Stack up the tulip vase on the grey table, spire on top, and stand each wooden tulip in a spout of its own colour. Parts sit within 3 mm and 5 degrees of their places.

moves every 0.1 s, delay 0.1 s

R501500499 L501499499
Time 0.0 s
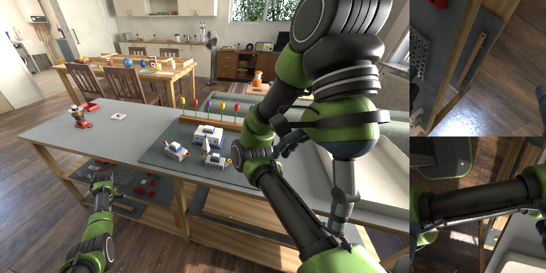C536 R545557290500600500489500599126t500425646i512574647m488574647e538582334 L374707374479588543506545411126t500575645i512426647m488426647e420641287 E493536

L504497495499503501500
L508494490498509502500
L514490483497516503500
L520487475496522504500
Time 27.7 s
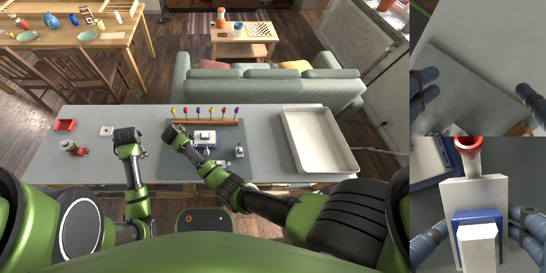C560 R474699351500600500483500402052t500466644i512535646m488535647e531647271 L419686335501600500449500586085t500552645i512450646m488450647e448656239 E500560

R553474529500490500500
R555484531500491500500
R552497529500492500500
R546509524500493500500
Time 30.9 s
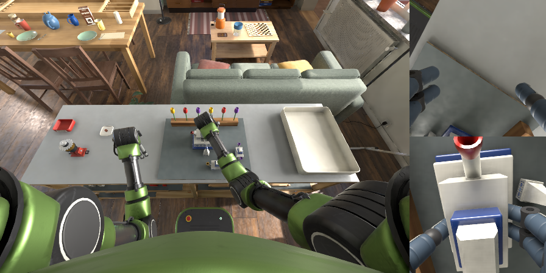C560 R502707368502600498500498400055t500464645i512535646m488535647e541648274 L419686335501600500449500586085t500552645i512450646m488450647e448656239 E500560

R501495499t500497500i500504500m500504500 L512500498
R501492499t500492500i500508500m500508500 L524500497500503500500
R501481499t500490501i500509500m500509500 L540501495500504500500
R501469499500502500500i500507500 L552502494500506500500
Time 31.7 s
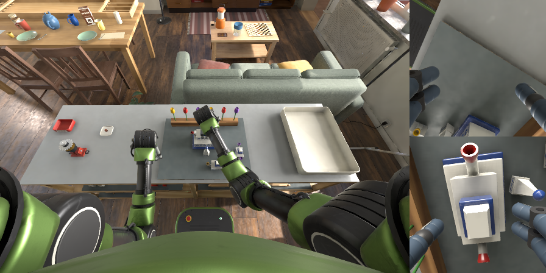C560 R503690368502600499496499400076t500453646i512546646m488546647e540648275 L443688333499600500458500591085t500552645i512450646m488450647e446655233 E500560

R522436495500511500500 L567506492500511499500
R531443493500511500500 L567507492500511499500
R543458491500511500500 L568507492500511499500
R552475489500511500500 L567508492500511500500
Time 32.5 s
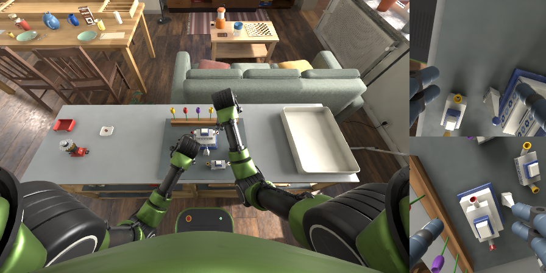C560 R530668363500600499470499405076t500453646i512546646m488546647e548650271 L488694328499600500482500598085t500552645i512450646m488450647e446656240 E500560

R562533487501512500500 L565515492500510499500
R561534487501511499500 L563518493500510499500
R559532488500510499500 L559521493500509499500
R555528488500509499500 L552524494500507499500
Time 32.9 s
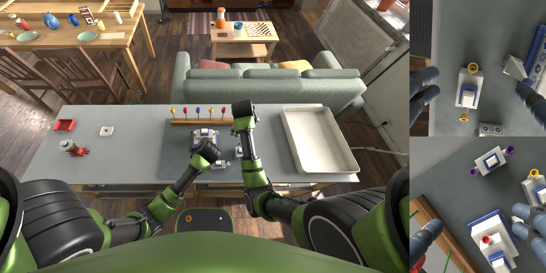C560 R550679359500600500457500409076t500453646i512546646m488546647e555653262 L509699326499600500494500600085t500552645i512450646m488450647e453655247 E500560

R546520490500507500500 L538525495500505500500
R535512492 L524523497500504499500
R521504495 L511516498
R510501497501501499500
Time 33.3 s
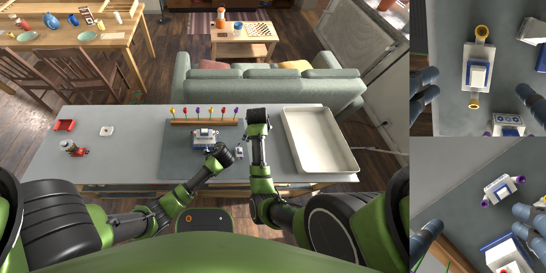C560 R565686356499600499451499413076t500453646i512546646m488546647e557654258 L522707325499600500500500600085t500552645i512450646m488450647e457655250 E500560

L500502499
hold
hold
hold
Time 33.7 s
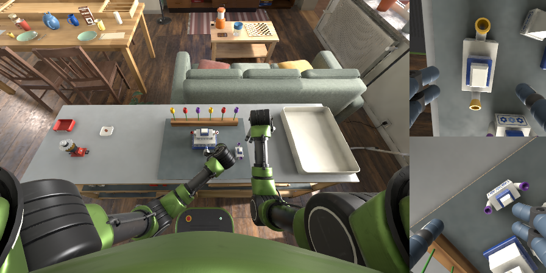C560 R567686356500600500450500413076t500453646i512546646m488546647e557654257 L522708325500600500501500600085t500552645i512450646m488450647e457655250 E500560

hold
hold
R498499499 L499499499
hold
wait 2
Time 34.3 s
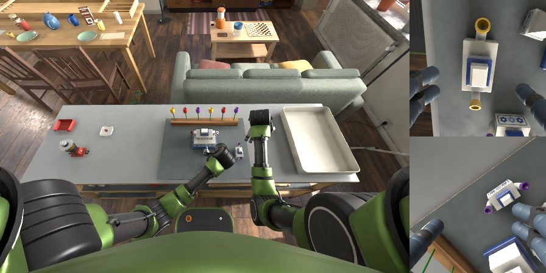C560 R567686356500600500450500413076t500453646i512546646m488546647e557654257 L522708324500600500501500600085t500552645i512450646m488450647e457655250 E500560

hold
L499509499t500494500i500506500m500505500
L499518500
L498527500
L498530500500499500500t500495500i500506500m500505500
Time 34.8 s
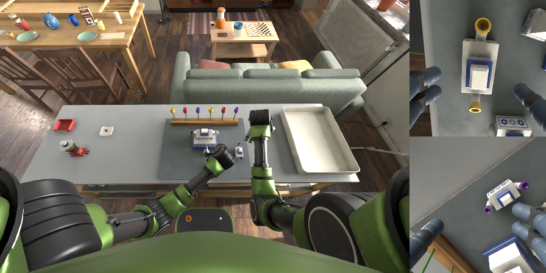C560 R567686356500600500450500413076t500453646i512546646m488546647e557654257 L522712325500600500501500600076t500547645i512454646m488453647e457655250 E500560

L499530500t500495500i500505500m500505500
L499528499t500495500i500505500m500505500
L500523499t500495500i500505500m500505500
L499517499t500495500i500505500m500505500
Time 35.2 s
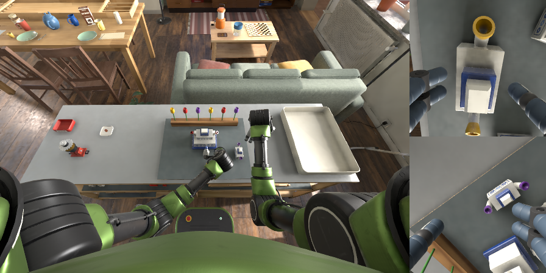C560 R567686356500600500450500413076t500453646i512546646m488546647e557654257 L522722325500600500500500600066t500542645i512459646m488458647e458655251 E500560

Lt500495500i500505500m500505500
L499504499t500495500i500505500m500505500
Lt500495500i500505500m500505500
Lt500495500i500505500m500505500
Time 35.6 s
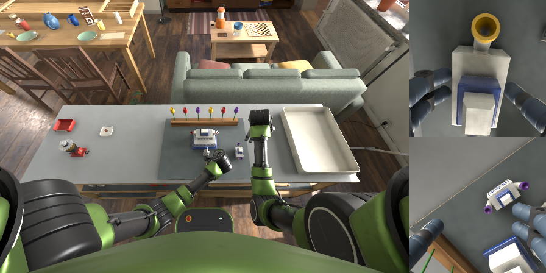C560 R567686356500600500450500413076t500453646i512546646m488546647e557654257 L522725325500600500500500600055t500536645i512465646m488464647e458654251 E500560

Lt500495500i500505500m500505500
Lt500495500i500505500m500505500
Lt500501500i500499500m500505500
Lt500496499i500503499m500503499
L499499499t500487497i500510498m500509498
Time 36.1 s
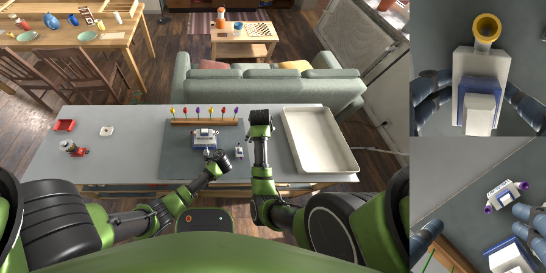C560 R567686356500600500450500413076t500453646i512546646m488546647e557654257 L522725325500600500500500600048t500533645i512468646m488469647e458654251 E500560

L499494499t500477493i500516496m500515496
L499485500t500476493i500517496m500517496
L499471502t500477493i500518496m500518495
L497456506m500519495
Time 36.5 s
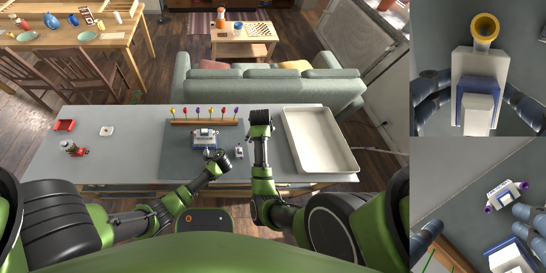C560 R567686356500600500450500413076t500453646i512546646m488546647e557654257 L522722325500600500500500600044t500530645i512469646m488469647e457655250 E500560

L494445513
L489439521
L485439530
L482442536
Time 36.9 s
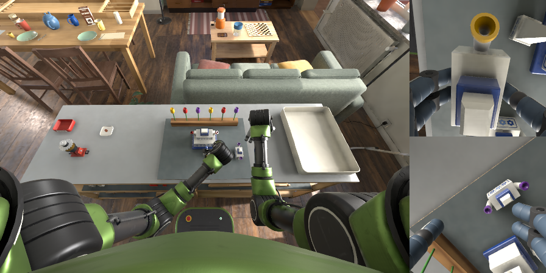C560 R567686356500600500450500413076t500453646i512546646m488546647e557654257 L519703331500600500500500600044t500530645i512469646m488469647e458654253 E500560

L479447542
L476452548
L474459552
L472466555
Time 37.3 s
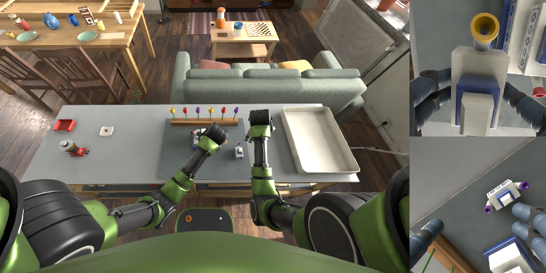C560 R567686356500600500450500413076t500453646i512546646m488546647e557654257 L512687347500600499500501600044t500530645i512469646m488469647e462652262 E500560

L473478554
L475491550
L480504539
L487514525
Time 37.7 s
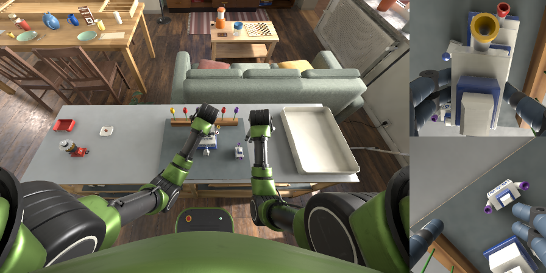C560 R567686356500600500450500413076t500453646i512546646m488546647e557654257 L504683364500600499500501600044t500530645i512469646m488469647e464648273 E500560

L492516512
L496511504
hold
hold
